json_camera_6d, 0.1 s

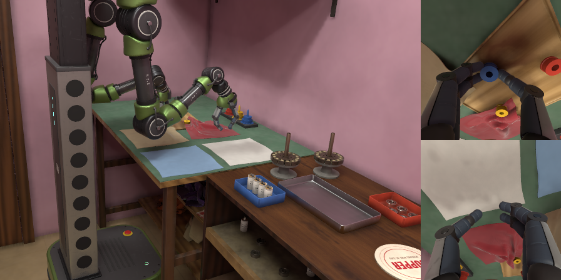R 64 -60 1776, -6 94 35, -95 6 -32, 30, tips 0 -24 145, 12 23 146, -12 23 147. L -238 -113 2033, -6 93 35, 42 -30 86, 23, tips 0 20 145, 12 -21 147, -12 -21 147. Base. Camera 1445, 6 -94 -35
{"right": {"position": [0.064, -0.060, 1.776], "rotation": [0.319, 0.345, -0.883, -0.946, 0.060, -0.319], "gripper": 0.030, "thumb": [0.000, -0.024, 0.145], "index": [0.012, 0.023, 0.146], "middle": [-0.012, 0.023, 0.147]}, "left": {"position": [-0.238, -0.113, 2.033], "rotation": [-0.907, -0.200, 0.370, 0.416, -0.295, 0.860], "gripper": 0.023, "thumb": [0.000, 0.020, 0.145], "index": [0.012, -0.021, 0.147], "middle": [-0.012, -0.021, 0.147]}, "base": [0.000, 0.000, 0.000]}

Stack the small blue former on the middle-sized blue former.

{"right": {"position": [0.064, -0.060, 1.776], "rotation": [0.319, 0.346, -0.882, -0.946, 0.060, -0.319], "gripper": 0.030, "thumb": [0.000, -0.024, 0.145], "index": [0.012, 0.023, 0.146], "middle": [-0.012, 0.023, 0.147]}, "left": {"position": [-0.236, -0.135, 2.025], "rotation": [-0.905, -0.201, 0.374, 0.420, -0.294, 0.858], "gripper": 0.009, "thumb": [0.000, 0.011, 0.142], "index": [0.012, -0.014, 0.145], "middle": [-0.012, -0.012, 0.144]}, "base": [0.000, 0.000, 0.000]}
